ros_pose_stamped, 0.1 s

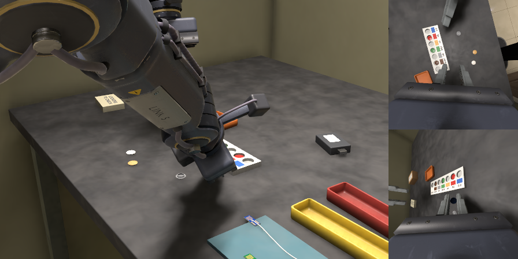R 519 -81 42, 43 65 -63, 17 -74 -65, 16. L 509 80 111, -7 -41 -91, -99 16 1, 30. Camera 237 -725 393, 33 85 -40, 93 -38 -3
right_pose: {position: {x: 0.5186, y: -0.0811, z: 0.0417}, orientation: {x: -0.903, y: 0.001, z: -0.236, w: 0.358}}
right_gripper: {position: 0.0163}
left_pose: {position: {x: 0.5095, y: 0.0803, z: 0.1109}, orientation: {x: 0.634, y: -0.743, z: 0.136, w: 0.165}}
left_gripper: {position: 0.0300}

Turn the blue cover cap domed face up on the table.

right_pose: {position: {x: 0.5185, y: -0.0817, z: 0.0415}, orientation: {x: -0.878, y: 0.212, z: -0.145, w: 0.403}}
right_gripper: {position: 0.0149}
